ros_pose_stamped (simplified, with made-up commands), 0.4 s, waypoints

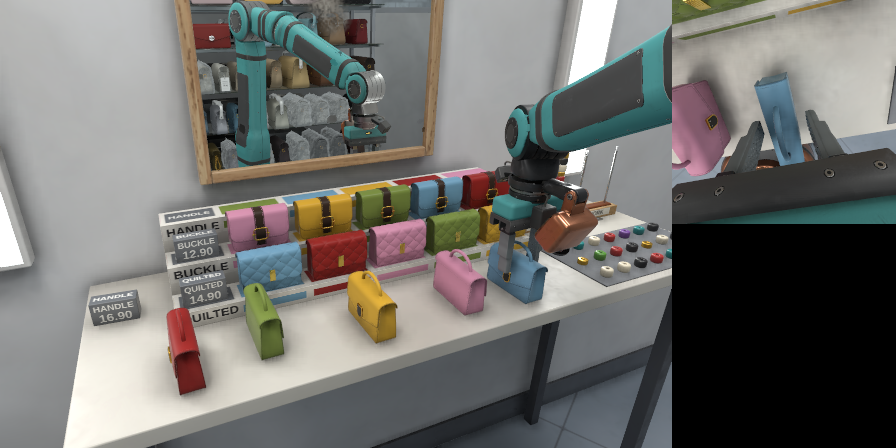R 589 -225 58, 0 0 -100, 0 -100 0, 52. Base. Camera 77 345 436, 84 -37 -40, -41 -91 -1
pose: {position: {x: 0.5894, y: -0.2246, z: 0.0577}, orientation: {x: 1.000, y: -0.001, z: -0.001, w: 0.000}}
gripper: {position: 0.0520}
base: {forward: 0.0000, left: 0.0000, turn_left: 0.000}

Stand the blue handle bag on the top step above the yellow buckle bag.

pose: {position: {x: 0.5895, y: -0.2244, z: 0.0550}, orientation: {x: 1.000, y: -0.001, z: -0.001, w: 0.001}}
base: {forward: -0.0001, left: 0.0000, turn_left: 0.000}
